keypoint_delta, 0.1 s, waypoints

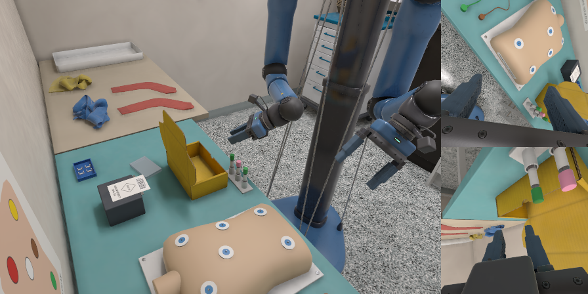R 48 567 852, -79 58 17, -20 0 -98, 32. L 328 451 533, -61 77 -18, -78 -55 28, 94. Base. Camera 706, 0 58 81, 100 0 0

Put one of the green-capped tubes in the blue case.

R500499501499501498500501498 L499499500501502500503501501 B496505613
